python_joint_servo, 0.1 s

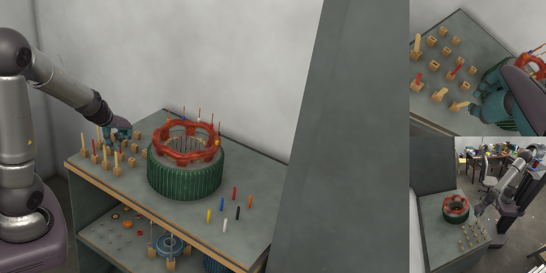R joints -31 5 8 127 -38 15 48, 382 246 140, 0 0 -100, 91 42 0, 4, tips 15 33 124, 16 60 126, 6 44 75, -10 40 66, -21 39 59. Torso joints 638. Base. Camera 18 -918 951, 43 72 -54, 88 -47 7
arm.servo_j([-0.543, 0.090, 0.144, 2.216, -0.657, 0.259, 0.836])
arm.gripper.move(0.004)
arm.move_thumb(0.015, 0.033, 0.124)
arm.move_index(0.016, 0.060, 0.126)
arm.move_middle(0.006, 0.044, 0.075)
arm.move_ring(-0.010, 0.040, 0.066)
arm.move_little(-0.021, 0.039, 0.059)
torso.move(0.638)
base.move(0.000, 0.000, 0.000)

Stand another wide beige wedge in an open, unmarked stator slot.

arm.servo_j([-0.564, 0.107, 0.122, 2.227, -0.723, 0.237, 0.903])
arm.move_index(0.016, 0.061, 0.126)
